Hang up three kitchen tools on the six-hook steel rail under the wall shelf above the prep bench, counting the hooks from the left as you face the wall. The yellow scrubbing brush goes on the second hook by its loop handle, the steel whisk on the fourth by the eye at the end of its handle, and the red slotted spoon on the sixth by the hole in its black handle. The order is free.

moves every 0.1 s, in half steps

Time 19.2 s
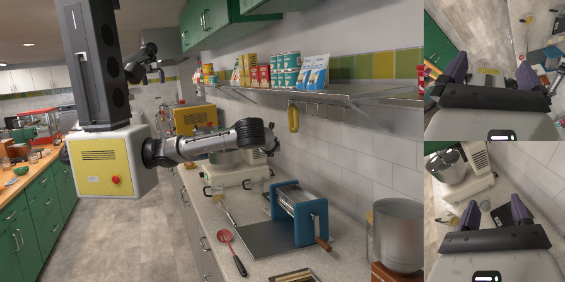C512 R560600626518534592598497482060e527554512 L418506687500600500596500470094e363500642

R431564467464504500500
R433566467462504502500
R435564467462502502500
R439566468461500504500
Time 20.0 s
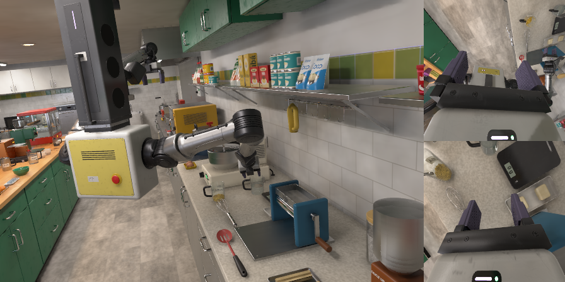C512 R534627611516578560598491485060e525547513 L418506687500600500596500470094e363500642

R449558467461494504500
R451556465461492506500
R455552465463492506500
R457550465463492504500
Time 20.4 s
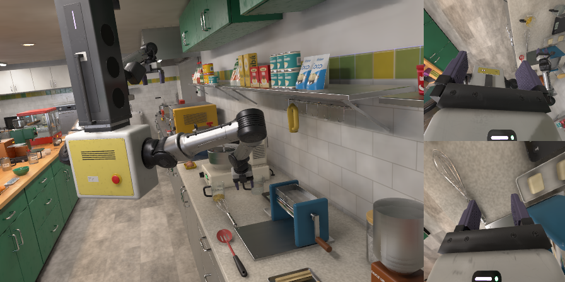C512 R523639604511592537599491493060e529549519 L418506687500600500596500470094e363500642

R459548466464490502500
R461546466463490504500
R465542466463488504500
R467540466464488502500
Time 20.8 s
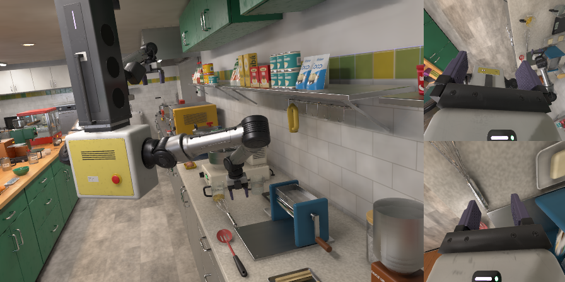C512 R515648596506599512600493504060e533555525 L418506687500600500596500470094e363500642

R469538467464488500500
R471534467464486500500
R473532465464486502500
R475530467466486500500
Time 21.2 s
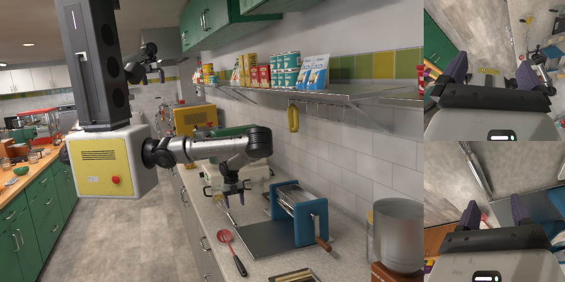C512 R509655589506599487599496515060e536567530 L418506687500600500596500470094e363500642

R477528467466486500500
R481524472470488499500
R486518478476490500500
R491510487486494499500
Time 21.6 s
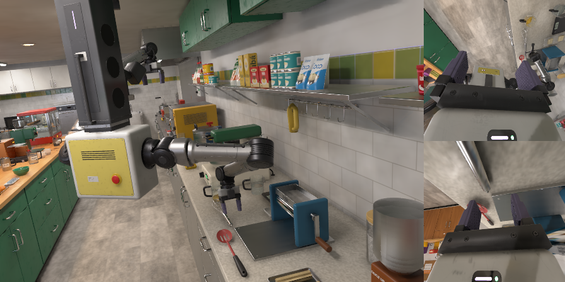C512 R506660584508594468597500524060e537579534 L418506687500600500596500470094e363500642

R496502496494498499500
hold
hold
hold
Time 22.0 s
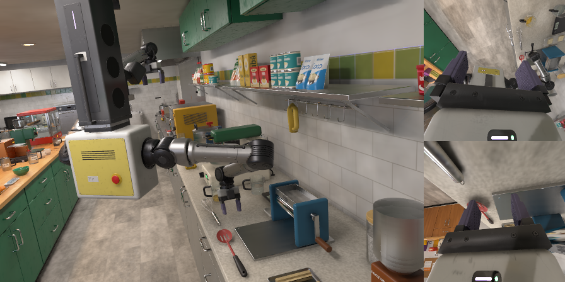C512 R506660583508594467597500524060e537580535 L418506687500600500596500470094e363500642

hold
R479500510500498500500
R458500520500494500500
R443502526500492500500
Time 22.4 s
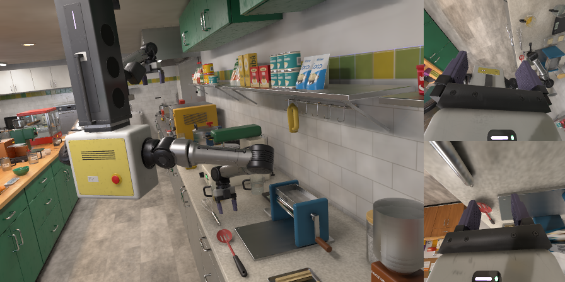C512 R500660586509594467596500527060e537585537 L418506687500600500596500470094e363500642

R443500526500492500500
R443500526500494500500
R449500523500494500500
R469500513
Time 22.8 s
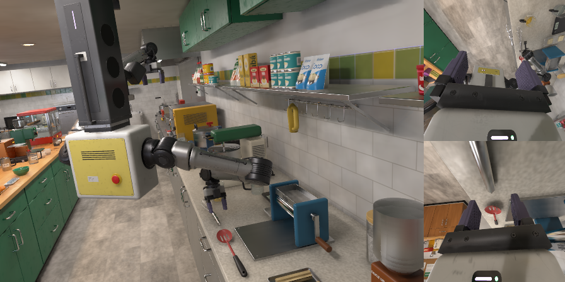C512 R489660591511594467595500531060e535600544 L418506687500600500596500470094e363500642

R489500505
hold
hold
hold
R498524502500504500482
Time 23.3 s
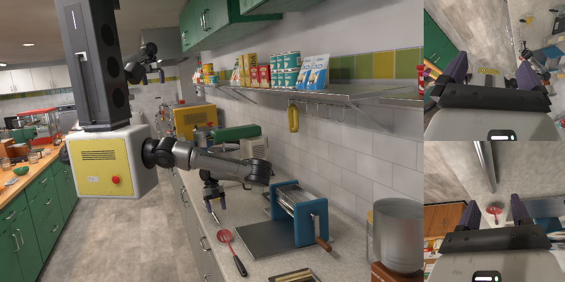C512 R488660591511594467595500531060e535601545 L418506687500600500596500470094e363500642

R496546502500506500500
R494552503
R495544506500502500500e495520512
R497538508e495518510
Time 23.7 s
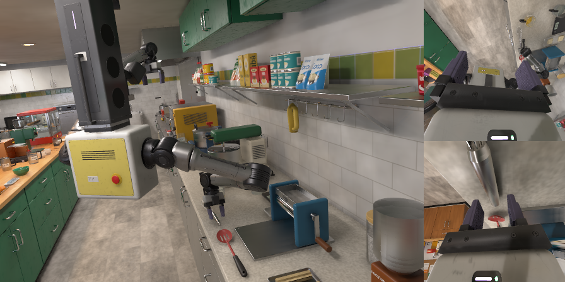C512 R487670592510594467596500528043e533607546 L418506687500600500596500470094e363500642

R499530506
R498518502
hold
hold
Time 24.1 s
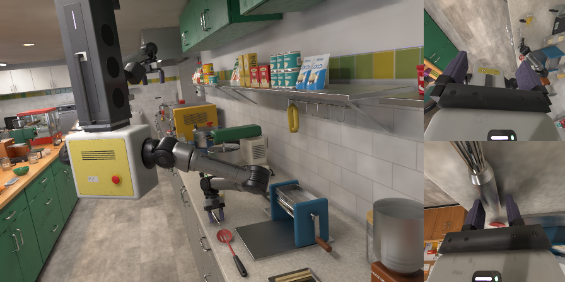C512 R487674593510594467596500528042e532609547 L418506687500600500596500470094e363500642

R502500500500500500460
R500500500500500500460
R500500500500500500460
hold
hold
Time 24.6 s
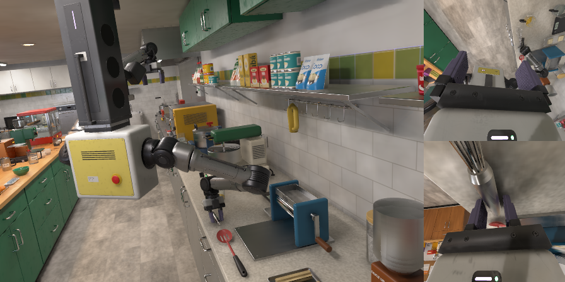C512 R487674593510594467596500528029e532609547 L418506687500600500596500470094e363500642

R500500500500500500466
hold
hold
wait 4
R504480500
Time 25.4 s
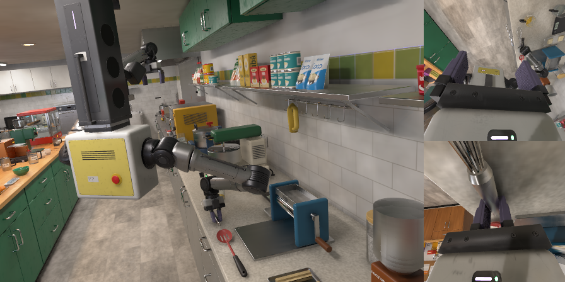C512 R487674593510594467596500528020e532609547 L418506687500600500596500470094e363500642

R510460501502500500500
R536450500506494499500
R560446500508488497500
R580440502511484493500
